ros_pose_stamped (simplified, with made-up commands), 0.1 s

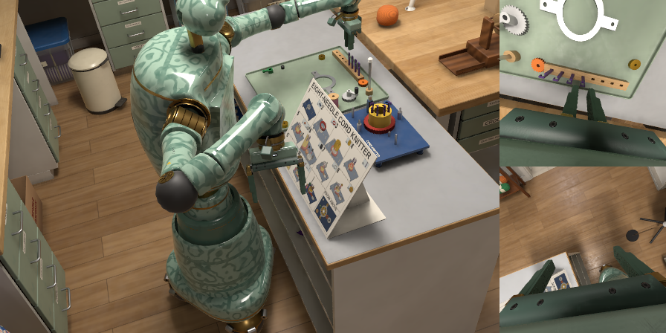R 345 -399 283, 10 -41 -91, -96 -26 1, 110. L 519 568 117, 0 0 -100, -45 89 0, 17. Base. Camera 512 -1316 1241, -18 71 -68, 98 13 -12
right_pose: {position: {x: 0.3445, y: -0.3990, z: 0.2831}, orientation: {x: 0.778, y: -0.591, z: 0.166, w: 0.135}}
right_gripper: {position: 0.1100}
left_pose: {position: {x: 0.5192, y: 0.5677, z: 0.1166}, orientation: {x: 0.230, y: -0.973, z: -0.002, w: 0.001}}
left_gripper: {position: 0.0168}
base: {forward: 0.0000, left: 0.0000, turn_left: 0.000}

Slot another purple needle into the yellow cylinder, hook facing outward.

right_pose: {position: {x: 0.3445, y: -0.3991, z: 0.2831}, orientation: {x: 0.778, y: -0.591, z: 0.166, w: 0.134}}
left_pose: {position: {x: 0.5196, y: 0.5678, z: 0.1061}, orientation: {x: 0.230, y: -0.973, z: 0.002, w: -0.001}}
base: {forward: 0.0002, left: 0.0000, turn_left: 0.000}
